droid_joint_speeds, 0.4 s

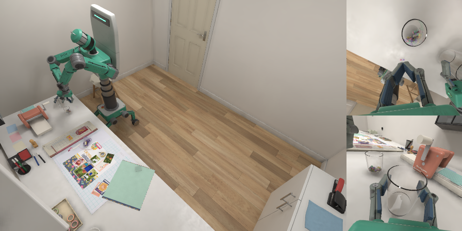R joints 74 31 69 108 -39 34 115, 534 11 808, 63 75 -17, 77 -64 0, 64. L joints 135 6 29 111 -42 -37 101, 450 142 850, 0 0 -100, 73 -69 0, 0. Torso joints 235. Base. Camera 700 1708 2104, -52 -44 -73, -70 71 7

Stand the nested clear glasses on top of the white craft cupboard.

[0.00, 0.00, 0.00, 0.00, 0.00, 0.00, 0.00, 0.57, -0.08, 0.14, 0.12, -0.09, -0.17, -0.18, -0.67, 1.00, 0.000, 0.000, 0.000, 0.000]
